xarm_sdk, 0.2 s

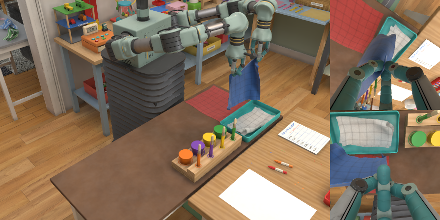R 567 -5 282, 7 -1 -100, -62 -79 -3, 15, tips 0 4 140, -16 0 132, 23 -15 127. L 589 181 296, 7 -14 -99, 59 80 -8, 0, tips 0 7 148, 8 -5 149, -6 -1 148. Base. Camera 1139 -1188 1009, -52 62 -59, 77 63 -1
right.set_servo_cartesian([567.1, -4.9, 281.9, -178.1, -3.5, -38.2])
right.set_gripper_position(92)
right.move_thumb(0.0, 4.0, 140.0)
right.move_index(-15.8, 0.4, 131.6)
right.move_middle(22.7, -15.0, 127.2)
left.set_servo_cartesian([588.7, 181.0, 296.0, -175.6, 7.8, 144.1])
left.set_gripper_position(0)
left.move_thumb(0.0, 7.2, 147.6)
left.move_index(7.8, -4.7, 148.8)
left.move_middle(-6.4, -1.1, 148.4)
base.move(0.0, 0.0, 0.0)

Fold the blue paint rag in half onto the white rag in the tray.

right.set_servo_cartesian([567.7, -3.7, 275.3, -177.5, -4.4, -36.7])
right.set_gripper_position(100)
right.move_thumb(0.0, 10.4, 135.6)
right.move_index(-12.4, -7.3, 132.3)
right.move_middle(20.7, -12.0, 130.4)
left.set_servo_cartesian([588.6, 182.8, 294.6, -177.1, 7.4, 143.3])
left.set_gripper_position(80)
left.move_thumb(0.0, -9.3, 138.6)
left.move_index(-15.6, 8.4, 133.9)
left.move_middle(15.4, 8.7, 133.7)
